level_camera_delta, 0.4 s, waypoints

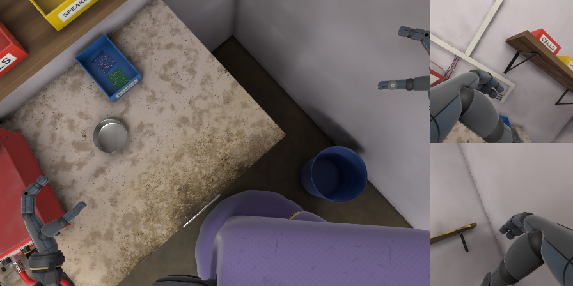R 340 638 250, -89 25 38, 27 -40 88, 83, tips 17 -11 104, 26 92 107, 7 92 107. L -318 727 -4, 52 19 83, 82 16 -55, 77, tips 17 6 105, 26 -86 107, 7 -86 107. Camera 1003, 0 99 14, 100 0 0

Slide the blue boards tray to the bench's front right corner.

R500500500 L508536560486505507467t500483500i500516500m500514500
